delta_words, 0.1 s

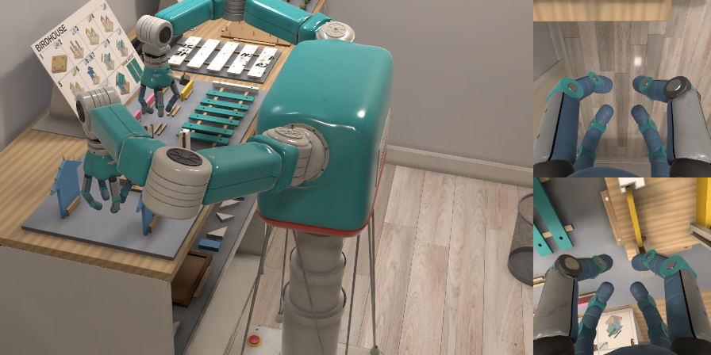R -246 924 1640, 1 100 -1, -97 1 -25, 30, tips 0 -22 123, 22 0 123, 0 21 123, -22 0 123. L -283 868 1160, 0 100 0, 87 0 50, 32, tips 0 23 123, 22 0 123, 0 -22 123, -23 0 123. Base. Camera 1083, 2 57 82, 100 -4 0

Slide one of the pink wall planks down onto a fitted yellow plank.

R left 22 up 3 away 35 cw 16 open 1i500500500m500501500r500500500 L right 0 open 1t500500500i500500500m500500500r500500500 B500500500
